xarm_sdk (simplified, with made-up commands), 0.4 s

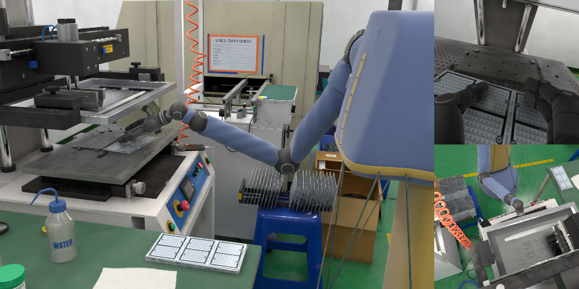R 1018 -283 880, 88 -6 -46, -2 -99 11, 72, tips 0 -48 177, 15 46 178, -15 47 178. Camera 400 1358 1413, 13 -94 -32, -99 -14 1
arm.set_servo_cartesian([1018.2, -282.5, 879.9, 167.1, -61.7, 10.5])
arm.set_gripper_position(401)
arm.move_thumb(0.0, -48.1, 176.7)
arm.move_index(15.2, 46.1, 178.0)
arm.move_middle(-15.2, 46.6, 177.7)

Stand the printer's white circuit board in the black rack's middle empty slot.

arm.set_servo_cartesian([1021.0, -283.1, 881.2, 165.4, -63.5, 7.6])
arm.set_gripper_position(406)
arm.move_thumb(0.0, -48.5, 176.9)
arm.move_index(15.2, 46.2, 178.1)
arm.move_middle(-15.2, 47.1, 177.7)
